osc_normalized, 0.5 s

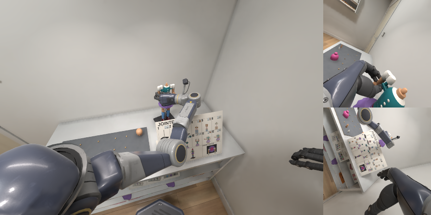R 358 -364 374, 30 -17 -94, 51 86 0, 96, tips 15 -12 123, 21 106 124, 4 106 125, -13 107 122, -28 104 102. L 646 252 315, 63 70 -33, 73 -68 -4, 11, tips 15 -33 125, 24 -60 126, 6 -59 125, -11 -43 56, -22 -42 51. Base. Camera 111 28 728, 69 27 -68, 36 -93 0

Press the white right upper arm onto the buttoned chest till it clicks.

[-0.002, -0.001, 0.000, 0.000, 0.000, 0.000, -1.00, 0.000, 0.000, 0.000, 0.000, 0.000, 0.000, 0.000, 0.000, 0.000, 0.000, 0.000, 0.000, 0.000, 0.000, 0.000, -0.002, 0.001, -0.079, 0.000, 0.000, 0.000, 1.00, -0.014, -0.018, -0.009, 0.002, 0.011, -0.004, 0.000, 0.000, 0.000, 0.000, 0.000, 0.000, 0.000, 0.000, 0.000, 0.000, 0.000, 0.000]
